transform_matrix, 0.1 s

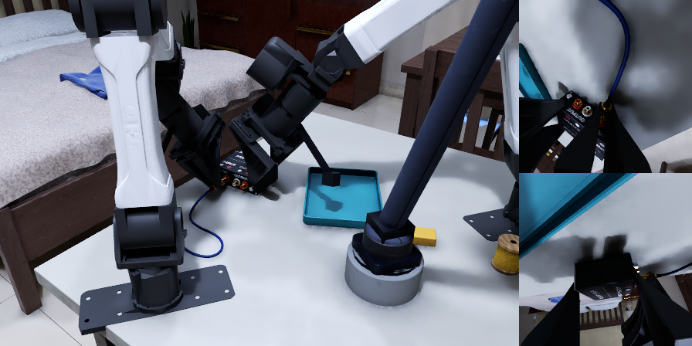R 282 82 36, 48 40 -78, -65 76 -1, 70. L 288 178 21, -10 -57 -82, 66 58 -48, 10. Camera -409 287 442, 84 -23 -50, -28 -96 -1
right matrix: -0.591 -0.648 0.481 0.282 -0.507 0.762 0.404 0.082 -0.628 -0.005 -0.779 0.036; gripper: 0.070
left matrix: -0.747 0.657 -0.100 0.288 0.585 0.578 -0.568 0.178 -0.315 -0.484 -0.817 0.021; gripper: 0.010

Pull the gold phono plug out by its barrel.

right matrix: -0.598 -0.639 0.484 0.282 -0.497 0.769 0.402 0.082 -0.629 0.000 -0.778 0.036; gripper: 0.059
left matrix: -0.806 0.462 -0.369 0.213 0.591 0.656 -0.469 0.208 0.026 -0.596 -0.802 0.030; gripper: 0.000
